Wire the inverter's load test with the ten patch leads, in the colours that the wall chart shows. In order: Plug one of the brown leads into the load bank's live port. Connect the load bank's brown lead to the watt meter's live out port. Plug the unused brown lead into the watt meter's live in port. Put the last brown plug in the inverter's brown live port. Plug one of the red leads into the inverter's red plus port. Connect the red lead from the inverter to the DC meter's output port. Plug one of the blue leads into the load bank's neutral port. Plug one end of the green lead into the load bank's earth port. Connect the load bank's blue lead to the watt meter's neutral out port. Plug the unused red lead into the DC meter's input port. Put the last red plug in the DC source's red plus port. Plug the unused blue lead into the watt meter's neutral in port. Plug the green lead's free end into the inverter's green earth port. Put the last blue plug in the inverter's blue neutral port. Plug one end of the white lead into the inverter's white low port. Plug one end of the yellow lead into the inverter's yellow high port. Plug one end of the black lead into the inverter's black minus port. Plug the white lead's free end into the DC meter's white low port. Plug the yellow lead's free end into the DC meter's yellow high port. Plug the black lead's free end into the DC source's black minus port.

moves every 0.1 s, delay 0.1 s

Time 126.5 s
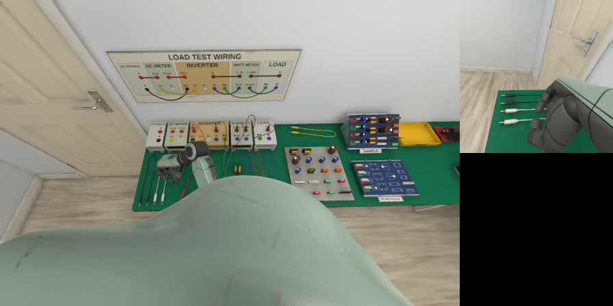C562 R434702320481591464411500545003t522540628i524573631m508552589r486549579e502665252 E515561

R525530485500497500500
R521533487
R514533490500498499500
R509529494500498499500
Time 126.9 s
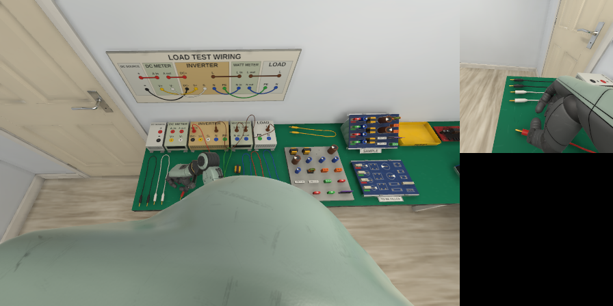C562 R442716314483591463409500542003t522540628i524573631m508552589r486549579e505665245 E515561

R505524498
R502518499500499500500
R500513500
R500508500
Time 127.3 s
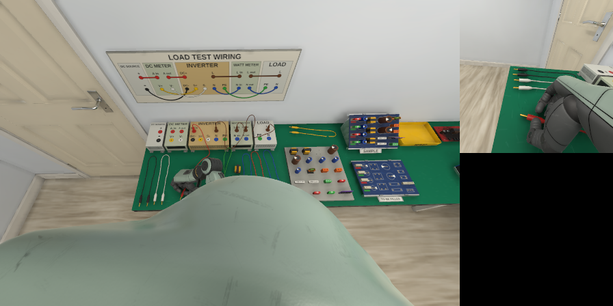C562 R443724314483591462409500541003t522540628i524573631m508552589r486549579e505665245 E515561

R500505500
hold
hold
hold
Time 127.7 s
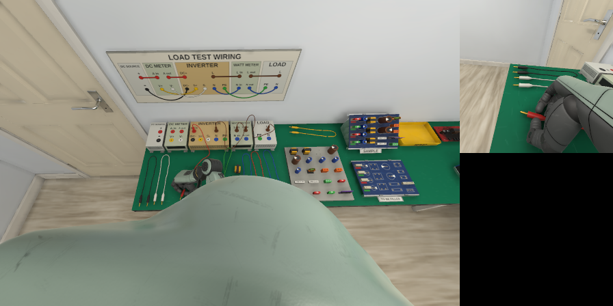C562 R443724314483591463409500541003t522540628i524573631m508552589r486549579e505665245 E515561

Rt500503501i500496500
Rt500504501i501495500
Rt500504500i501495500
Rt499500500
Rt501507496i501492496m500500498r500500499
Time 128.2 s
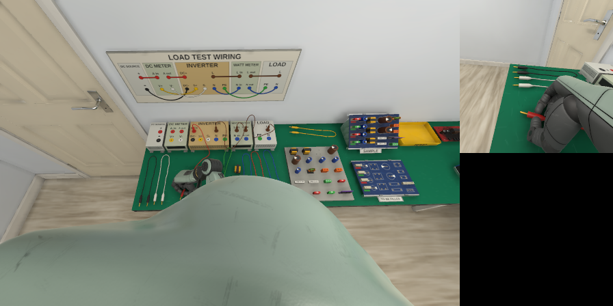C562 R443724314483591463409500541000t522543629i525569631m508552589r486549579e505665245 E515561

Rt502516491i503485490m500500496r500500496
Rt503522486i504480485
Rt503518490i503484490m500500496r500500496
Rt502515492i501485492m500500496r500500497
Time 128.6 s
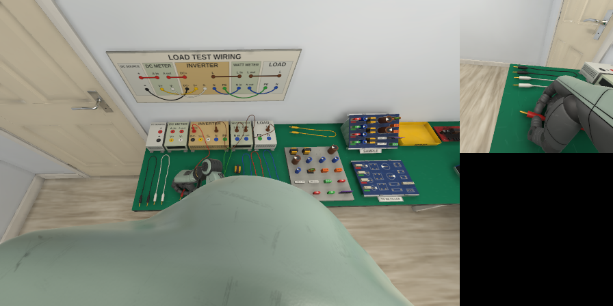C562 R443724314483591463409500541000t522544628i526568630m508552586r487549576e505665245 E515561

Rt502511495i502489494m500500496r500500497
Rm500500496r500501497
Rt502514493i498488493m500500496r500501497
Rt503516491i501485491m500500496r500501497
